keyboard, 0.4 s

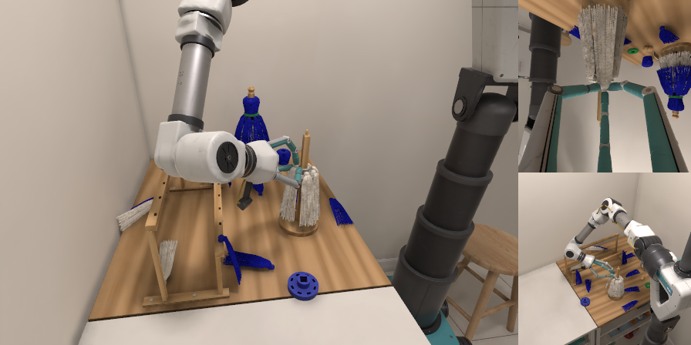R 87 325 608, 55 43 71, -58 -42 70, 7, tips 0 -11 198, 9 5 198, -7 4 197. Base. Camera 518, 0 49 87, 100 -1 0

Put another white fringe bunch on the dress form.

> x7 index -1 -1 0
